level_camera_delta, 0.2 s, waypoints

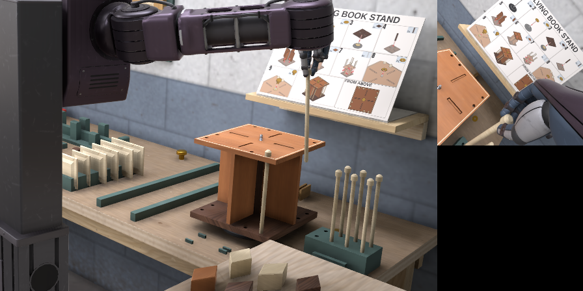R 226 238 1534, 5 100 -2, 49 -1 87, 8, tips 13 29 105, 20 50 106, 5 50 105, -9 36 47, -18 35 43. Base. Camera 696, 2 27 96, 100 -6 0

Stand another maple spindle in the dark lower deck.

R452462500501499502492t501513496i499493498m500495498r500500500l500500500 B500500500
